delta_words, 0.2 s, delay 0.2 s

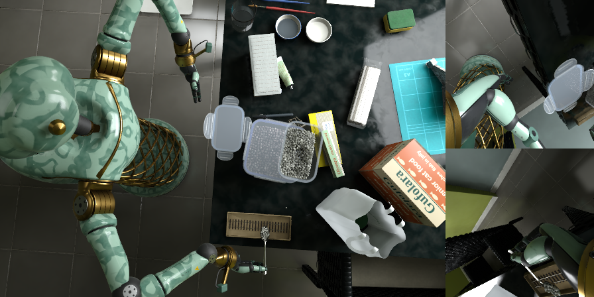R 106 1020 -242, 98 11 -17, -15 96 -23, 0, tips 11 32 105, 16 41 105, 2 41 104. L -91 1068 279, 19 3 -98, 2 -100 -3, 81, tips 13 31 89, 18 -110 90, 3 -111 91. Camera 1083, -1 99 11, 100 1 0

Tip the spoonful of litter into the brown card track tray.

R up 20 away 7 tipnear 12 cw 2 tipleft 6t500520491i500490496m503490494 L right 0t500500500i500500500m500500500
